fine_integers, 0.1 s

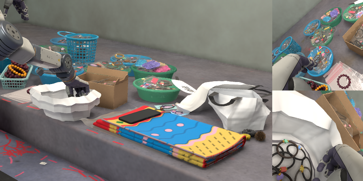R 493 -363 46, 8 -19 -98, 92 39 0, 5, tips 17 32 107, 18 61 108, 6 43 74, -10 40 67, -22 39 60. L 451 -9 360, 0 0 -100, -100 0 0, 96, tips 15 12 123, 21 -106 124, 4 -106 125, -13 -107 122, -28 -104 102. Camera -678 -1662 620, 73 62 -28, 66 -75 4
49323,-36316,4602,16350,24729,-1756,516,1744,3220,10682,1784,6133,10831,608,4339,7391,-1011,4021,6650,-2173,3899,5980,45122,-890,35970,-22214,22210,5,9600,1506,1198,12309,2110,-10566,12424,399,-10619,12530,-1255,-10690,12154,-2815,-10437,10222

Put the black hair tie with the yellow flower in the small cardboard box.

49328,-36317,1903,16329,24699,-1750,575,1747,3212,10683,1747,6149,10835,602,4338,7401,-1013,4024,6657,-2115,3901,6022,45127,-884,35965,-22220,22210,4,9600,1506,1198,12309,2110,-10566,12424,399,-10620,12530,-1255,-10690,12154,-2815,-10437,10222
